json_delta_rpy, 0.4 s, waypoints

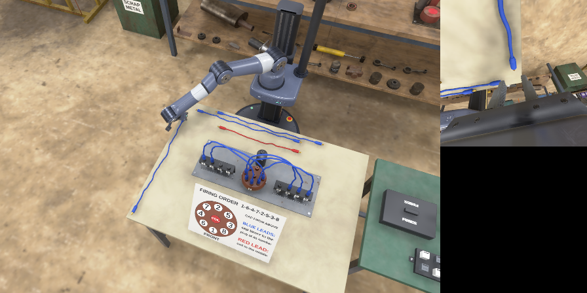R 465 -413 74, -58 -7 -81, 14 -99 -2, 34. Base. Camera 1329 211 1529, -45 -20 -87, -37 93 -3

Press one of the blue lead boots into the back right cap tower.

{"arm": {"position": {"x": 0.0, "y": -0.4, "z": -9.2}, "rotation": {"roll": -0.3, "pitch": -0.1, "yaw": 0.1}}, "base": {"forward": -0.2, "left": -0.2, "turn_left": 0.0}}
